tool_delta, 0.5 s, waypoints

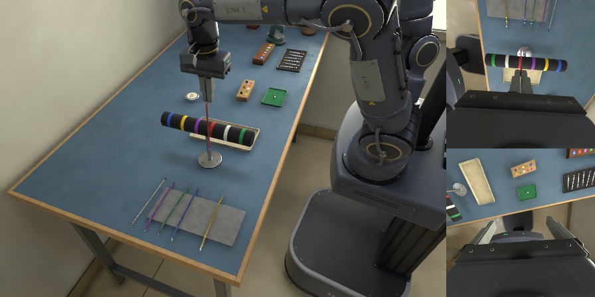R 162 351 939, 0 100 0, 50 0 87, 110. L -59 449 642, -1 100 -1, -93 0 37, 3. Camera 709, -3 70 71, 100 5 0

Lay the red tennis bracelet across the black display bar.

R500500500500500500500 L433500538500520500497
